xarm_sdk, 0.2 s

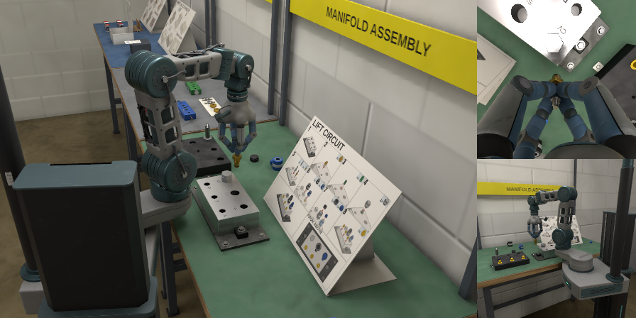R 304 -341 1050, 1 0 -100, 99 16 1, 7, tips 0 -13 157, 12 0 157, 0 13 157, -14 0 157. Base. Camera -922 -248 1701, 87 -7 -49, -7 -100 1
arm.set_servo_cartesian([303.9, -340.9, 1050.1, 179.7, 0.1, 99.0])
arm.set_gripper_position(34)
arm.move_thumb(0.0, -13.0, 156.6)
arm.move_index(11.8, 0.0, 156.7)
arm.move_middle(0.0, 12.5, 156.9)
arm.move_ring(-14.0, 0.0, 157.4)
base.move(0.0, 0.0, 0.0)

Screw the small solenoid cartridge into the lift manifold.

arm.set_servo_cartesian([253.7, -346.7, 1054.0, 179.7, 0.1, 127.0])
arm.set_gripper_position(0)
arm.move_thumb(0.0, 10.7, 141.0)
arm.move_index(-21.9, 0.0, 131.0)
arm.move_middle(-1.0, -21.5, 130.9)
arm.move_ring(22.9, 0.0, 130.4)
base.move(-0.1, 0.0, 0.0)
